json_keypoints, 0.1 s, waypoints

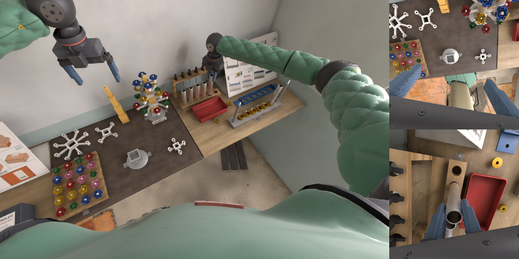R 875 -192 173, 0 0 -100, -72 -70 0, 25. L 588 253 464, 0 0 -100, 0 -100 0, 110. Base. Camera 136 -6 840, 52 -6 -85, -12 -99 0
{"right": {"points": [875.4, -191.8, 292.6, 891.6, -176.2, 172.6, 859.3, -207.8, 172.6]}, "left": {"points": [588.3, 253.3, 583.8, 588.0, 188.0, 463.9, 588.0, 318.0, 463.6]}, "base": [0.0, 0.0, 0.000]}

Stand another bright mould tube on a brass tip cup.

{"right": {"points": [860.6, -229.7, 335.5, 868.4, -222.8, 215.5, 853.9, -236.7, 215.4]}, "left": {"points": [588.1, 253.1, 584.4, 588.0, 187.9, 464.5, 587.9, 317.9, 464.3]}}
